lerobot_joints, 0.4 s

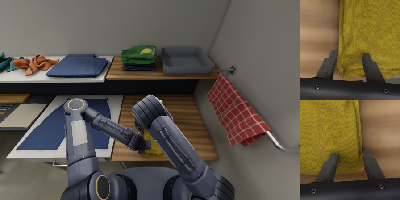R joints -50 75 -33 81 17 57 -156, 427 31 805, -20 -17 -96, 2 98 -18, 45. L joints 21 72 51 136 -116 65 117, 310 34 812, 22 -18 -96, -3 -98 18, 44. Torso joints 530. Base. Head 0 47. Camera 53 2 1544, 68 0 -73, 0 -100 0
{"right_j1.pos": -50.2, "right_j2.pos": 74.8, "right_j3.pos": -32.9, "right_j4.pos": 81.0, "right_j5.pos": 16.8, "right_j6.pos": 57.1, "right_j7.pos": -156.0, "right_grip.pos": 41, "left_j1.pos": 21.3, "left_j2.pos": 72.5, "left_j3.pos": 50.9, "left_j4.pos": 136.3, "left_j5.pos": -115.7, "left_j6.pos": 65.0, "left_j7.pos": 116.9, "left_grip.pos": 40, "t1.pos": 530.5, "forward.pos": 0.0, "left.pos": 0.0, "turn_left.pos": 0.0, "pan.pos": 0.1, "tilt.pos": 47.1}

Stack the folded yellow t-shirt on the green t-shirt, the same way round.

{"right_j1.pos": -48.3, "right_j2.pos": 75.4, "right_j3.pos": -32.0, "right_j4.pos": 78.4, "right_j5.pos": 16.6, "right_j6.pos": 60.5, "right_j7.pos": -157.1, "right_grip.pos": 43, "left_j1.pos": 22.0, "left_j2.pos": 72.4, "left_j3.pos": 51.4, "left_j4.pos": 132.7, "left_j5.pos": -108.3, "left_j6.pos": 62.2, "left_j7.pos": 111.1, "left_grip.pos": 43, "t1.pos": 530.4, "forward.pos": -0.2, "left.pos": -0.1, "turn_left.pos": 0.0, "pan.pos": 0.1, "tilt.pos": 47.1}
